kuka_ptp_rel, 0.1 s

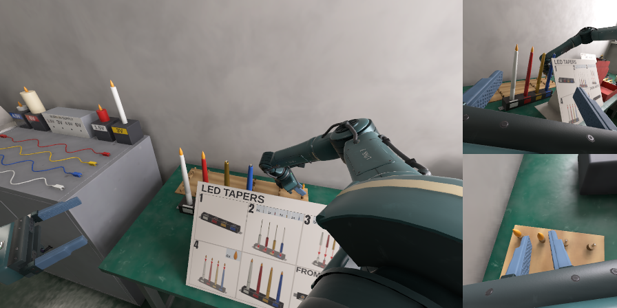R joints 78 62 -121 68 -112 82 142, 352 -625 59, -40 -58 -71, -83 56 0, 28. L joints 80 36 -112 74 23 61 -129, 512 41 260, -5 -100 7, -100 5 -5, 110. Torso joints 417. Base. Head -39 34. Camera 98 -56 613, 64 -52 -56, -63 -78 0

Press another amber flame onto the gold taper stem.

R: PTP_REL {A1 -0.74, A2 -0.05, A3 -0.04, A4 -0.78, A5 0.07, A6 -0.90, A7 -0.23}
